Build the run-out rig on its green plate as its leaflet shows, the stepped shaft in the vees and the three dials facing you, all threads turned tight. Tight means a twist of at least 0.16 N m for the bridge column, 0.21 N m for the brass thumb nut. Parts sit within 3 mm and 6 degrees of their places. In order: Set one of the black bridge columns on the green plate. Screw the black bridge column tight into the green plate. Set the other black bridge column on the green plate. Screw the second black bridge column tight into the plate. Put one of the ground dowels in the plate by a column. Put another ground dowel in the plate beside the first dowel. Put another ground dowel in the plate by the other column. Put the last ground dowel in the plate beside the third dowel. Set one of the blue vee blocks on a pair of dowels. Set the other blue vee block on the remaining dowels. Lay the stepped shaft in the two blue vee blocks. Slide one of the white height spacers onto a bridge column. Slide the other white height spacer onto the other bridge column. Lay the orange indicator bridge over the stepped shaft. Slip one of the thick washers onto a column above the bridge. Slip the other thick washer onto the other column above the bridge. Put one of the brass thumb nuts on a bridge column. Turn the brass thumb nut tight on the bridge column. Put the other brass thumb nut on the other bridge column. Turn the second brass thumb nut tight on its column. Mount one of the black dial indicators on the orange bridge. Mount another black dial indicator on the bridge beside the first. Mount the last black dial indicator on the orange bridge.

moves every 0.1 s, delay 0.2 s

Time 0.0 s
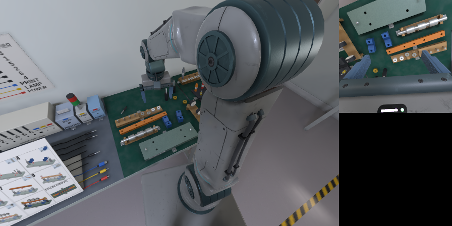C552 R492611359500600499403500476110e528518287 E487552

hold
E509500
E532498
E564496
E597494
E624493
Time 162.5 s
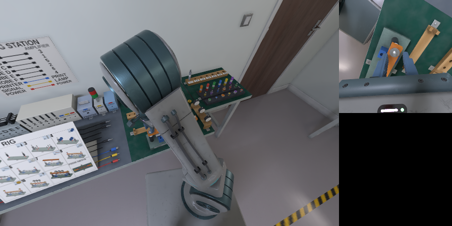C552 R478655346499600499420500561031e496529292 E491552

R503517554500487500500
R503523556500487500500
R503527555500487500500
R502528555500487500500
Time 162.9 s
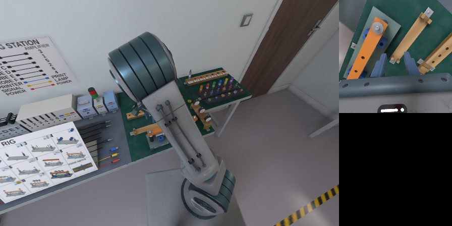C552 R479656364500600499412500548036e494535304 E491552

R502528555501487500500
R503528554501487501500e498539541
R502527549501488501500e500539537
R502526543501490500500
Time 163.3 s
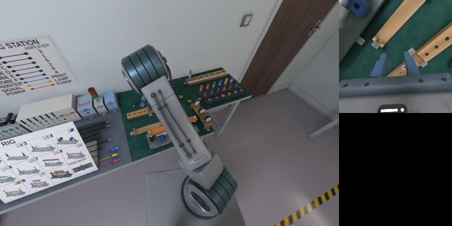C552 R480668388500600499405500530036e491550324 E491552

R501523531501493500500
R501519517500496501500
R500512507
R500504502501500500500
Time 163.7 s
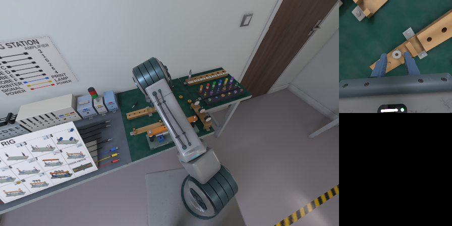C552 R481678405500600499401500517036e491565338 E491552

hold
hold
R500505500
R500510500
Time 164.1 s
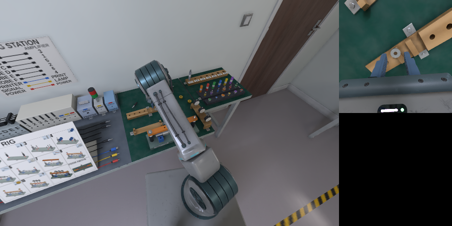C552 R481682408499600499401499514036e491568340 E491552

R500512500
R500509500
R500505500
R500501500500500500464
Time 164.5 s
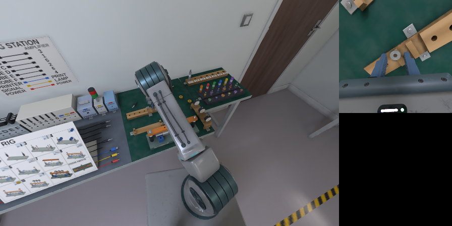C552 R481685408499600499401499514036e491570341 E491552

R500500500
hold
hold
R500498500
